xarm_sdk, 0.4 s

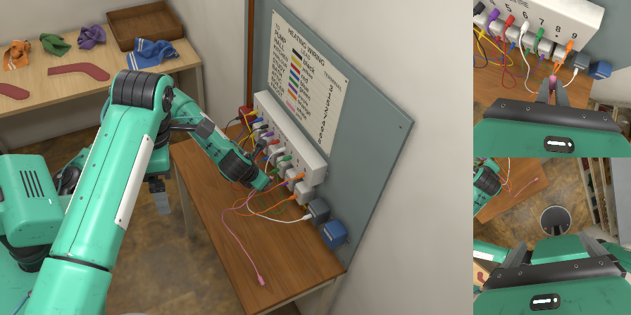R 348 5 1533, 0 0 -100, 0 -100 0, 110. L 632 295 1128, 54 30 -78, 48 -88 -1, 13. Base. Camera 417 -467 2110, 10 66 -74, 99 -16 -1
right.set_servo_cartesian([347.7, 5.3, 1533.2, 179.9, 0.1, 0.0])
right.set_gripper_position(850)
left.set_servo_cartesian([631.6, 295.4, 1127.8, -179.4, -38.3, 28.5])
left.set_gripper_position(104)
base.move(0.0, 0.0, 0.0)

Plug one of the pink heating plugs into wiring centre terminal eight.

right.set_servo_cartesian([347.8, 5.8, 1533.2, 180.0, 0.1, 0.0])
left.set_servo_cartesian([683.9, 340.5, 1098.3, -179.6, -38.4, 16.8])
left.set_gripper_position(0)
base.move(0.1, 0.0, 0.0)
